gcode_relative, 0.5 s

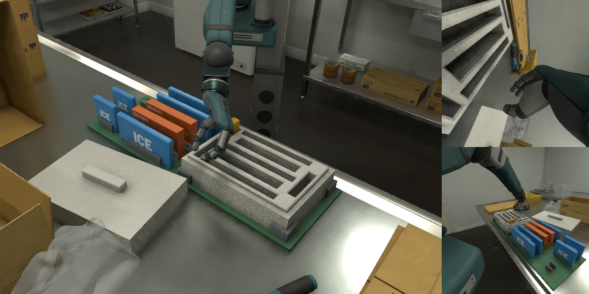R 52 796 157, 49 47 -73, -70 72 0, 31, tips 15 24 124, 21 70 126, 4 70 125. Base. Camera -70 1550 745, 8 -79 -60, -99 -12 2

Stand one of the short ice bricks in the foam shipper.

G91 G1 X1.5 Y0.0 Z-0.1 A0.0 B0.0 C0.0 S31.5
M100 (base) -110.4 13.0 -14.1
